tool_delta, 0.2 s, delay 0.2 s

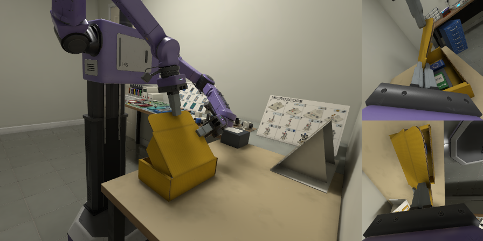R -3 133 639, 26 97 -1, -71 20 68, 0. L 84 211 656, -64 15 -75, -46 70 54, 7. Base. Camera 1106, 2 25 97, 100 -9 0

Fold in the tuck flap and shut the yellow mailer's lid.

R503519562523501496500 L499500500500500500494 B500500500
